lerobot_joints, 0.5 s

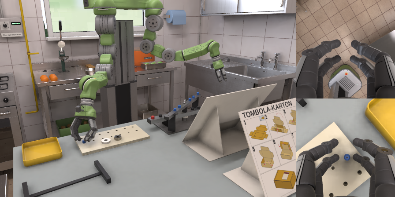R joints 44 -7 48 55 155 79 -106, 471 -585 45, 32 -38 -87, -76 -65 0, 27, tips 18 -21 146, 18 22 146, -18 23 146, -18 -22 147. L joints 37 -18 75 53 143 109 -117, 468 501 140, 24 24 -94, 71 -70 1, 19, tips 18 18 146, 18 -18 147, -18 -18 147, -18 18 147. Torso joints 847. Base. Camera 1433 -992 554, -73 61 -31, 64 77 -1
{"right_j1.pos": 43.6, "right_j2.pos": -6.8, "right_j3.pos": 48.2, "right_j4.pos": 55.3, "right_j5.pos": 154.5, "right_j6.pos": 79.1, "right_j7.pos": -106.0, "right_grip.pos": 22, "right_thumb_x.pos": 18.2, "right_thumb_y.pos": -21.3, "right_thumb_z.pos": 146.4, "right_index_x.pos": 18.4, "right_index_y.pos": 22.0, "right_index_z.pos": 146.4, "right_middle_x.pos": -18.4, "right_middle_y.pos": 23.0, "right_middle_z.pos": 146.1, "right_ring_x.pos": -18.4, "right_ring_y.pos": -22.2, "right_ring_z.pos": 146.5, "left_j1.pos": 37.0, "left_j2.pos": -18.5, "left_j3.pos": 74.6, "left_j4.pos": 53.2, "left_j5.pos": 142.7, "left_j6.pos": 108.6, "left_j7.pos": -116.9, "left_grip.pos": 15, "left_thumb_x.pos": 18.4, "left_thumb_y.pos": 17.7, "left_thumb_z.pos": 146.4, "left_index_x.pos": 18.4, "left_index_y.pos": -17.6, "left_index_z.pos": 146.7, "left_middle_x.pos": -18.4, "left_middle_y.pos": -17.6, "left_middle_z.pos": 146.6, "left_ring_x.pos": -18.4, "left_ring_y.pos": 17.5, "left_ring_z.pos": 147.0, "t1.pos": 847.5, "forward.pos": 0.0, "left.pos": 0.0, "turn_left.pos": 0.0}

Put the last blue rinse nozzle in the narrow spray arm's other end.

{"right_j1.pos": 43.9, "right_j2.pos": -6.9, "right_j3.pos": 47.6, "right_j4.pos": 55.3, "right_j5.pos": 155.0, "right_j6.pos": 78.2, "right_j7.pos": -105.9, "right_grip.pos": 8, "right_thumb_x.pos": 18.2, "right_thumb_y.pos": -11.3, "right_thumb_z.pos": 146.5, "right_index_x.pos": 18.4, "right_index_y.pos": 14.3, "right_index_z.pos": 146.2, "right_middle_x.pos": -18.4, "right_middle_y.pos": 15.5, "right_middle_z.pos": 146.1, "right_ring_x.pos": -18.4, "right_ring_y.pos": -12.9, "right_ring_z.pos": 146.5, "left_j1.pos": 37.0, "left_j2.pos": -18.4, "left_j3.pos": 74.6, "left_j4.pos": 53.2, "left_j5.pos": 142.7, "left_j6.pos": 108.6, "left_j7.pos": -116.9, "left_grip.pos": 17, "left_thumb_x.pos": 18.4, "left_thumb_y.pos": 18.3, "left_thumb_z.pos": 146.3, "left_index_x.pos": 18.4, "left_index_y.pos": -18.0, "left_index_z.pos": 146.7, "left_middle_x.pos": -18.4, "left_middle_y.pos": -18.4, "left_middle_z.pos": 146.6, "left_ring_x.pos": -18.4, "left_ring_y.pos": 18.0, "left_ring_z.pos": 147.0, "t1.pos": 847.5, "forward.pos": 0.1, "left.pos": 0.1, "turn_left.pos": 0.0}
